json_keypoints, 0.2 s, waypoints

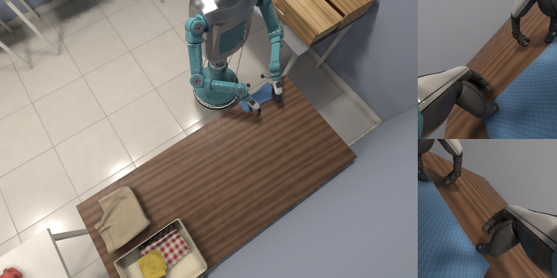R 581 -114 21, 21 4 -98, 95 23 21, 35, tips 15 23 124, 21 72 126, 4 73 125. L 581 73 21, 20 -6 -98, -95 25 -21, 35, tips 15 -23 124, 21 -72 125, 4 -73 125. Base. Camera 924 -750 1487, -24 17 -96, 58 82 0
{"right": {"points": [556.3, -119.8, 138.5, 555.1, -120.8, 15.5, 607.3, -108.2, 27.1], "thumb": [14.9, 22.6, 123.8], "index": [20.9, 72.3, 125.6], "middle": [3.9, 72.7, 124.9]}, "left": {"points": [557.0, 79.7, 138.2, 555.0, 79.4, 15.1, 606.7, 65.7, 26.5], "thumb": [14.8, -22.8, 124.3], "index": [21.2, -72.4, 125.3], "middle": [4.0, -72.6, 125.2]}, "base": [0.0, 0.0, 0.000]}

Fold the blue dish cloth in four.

{"right": {"points": [558.3, -119.8, 137.5, 556.5, -120.8, 14.3, 609.3, -108.1, 26.0], "thumb": [14.9, 21.9, 123.9], "middle": [3.5, 73.2, 124.7]}, "left": {"points": [559.0, 79.7, 136.9, 556.3, 79.5, 13.8, 608.9, 65.5, 25.2], "thumb": [14.8, -21.3, 124.3], "index": [21.3, -72.6, 125.5], "middle": [4.5, -72.1, 126.0]}, "base": [35.2, -1.0, 0.000]}
